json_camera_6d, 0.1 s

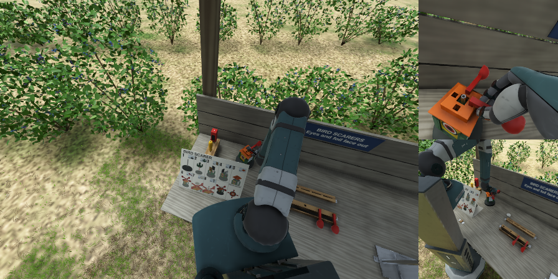R 306 97 1030, -27 29 92, 79 -48 38, 7, tips 15 35 125, 21 57 126, 4 58 125. Base. Camera 1051, 0 -60 -80
{"arm": {"position": [0.306, 0.097, 1.030], "rotation": [-0.551, -0.829, 0.095, 0.789, -0.480, 0.383], "gripper": 0.007, "thumb": [0.015, 0.035, 0.125], "index": [0.021, 0.057, 0.126], "middle": [0.004, 0.058, 0.125]}, "base": [0.000, 0.000, 0.000]}

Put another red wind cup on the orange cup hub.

{"arm": {"position": [0.307, 0.099, 1.035], "rotation": [-0.571, -0.815, 0.104, 0.778, -0.496, 0.385], "gripper": 0.000, "thumb": [0.018, 0.049, 0.120], "index": [0.020, 0.047, 0.122], "middle": [0.004, 0.053, 0.123]}, "base": [0.000, 0.000, 0.000]}
